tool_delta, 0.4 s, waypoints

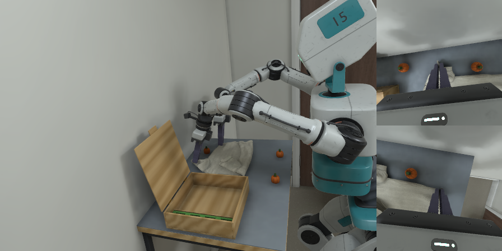R 89 590 1298, -11 99 4, 36 0 93, 5. L -46 579 1122, -30 95 11, 36 1 93, 5. Base. Camera 609, -5 34 94, 99 14 0

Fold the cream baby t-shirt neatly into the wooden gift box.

R498500493500509500502 L495499481500505500495 B500500500
